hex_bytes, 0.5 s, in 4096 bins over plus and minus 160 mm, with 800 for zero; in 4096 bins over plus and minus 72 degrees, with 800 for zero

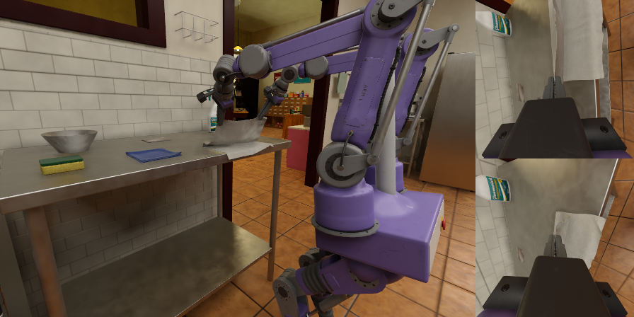R 106 71 1067, -43 78 45, 55 62 -56, 2. L -70 82 896, -14 72 68, 55 62 -56, 2. Camera 1102, 0 25 97, 100 -2 0

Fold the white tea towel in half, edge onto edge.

7F8A7693E8E57FB805FFF798A409058D47FF857FFF
